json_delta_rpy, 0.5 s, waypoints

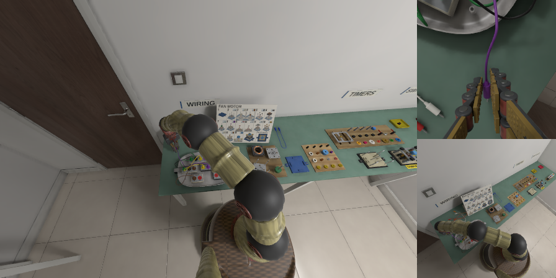R 558 412 56, 1 0 -100, -53 85 0, 11. Base. Camera 50 196 933, 55 -2 -83, -3 -100 0

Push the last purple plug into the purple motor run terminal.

{"arm": {"position": {"x": -18.8, "y": -39.9, "z": 113.6}, "rotation": {"roll": -3.3, "pitch": 6.2, "yaw": -27.5}, "grip": 0.07}, "base": {"forward": 0.0, "left": 0.1, "turn_left": 0.0}}
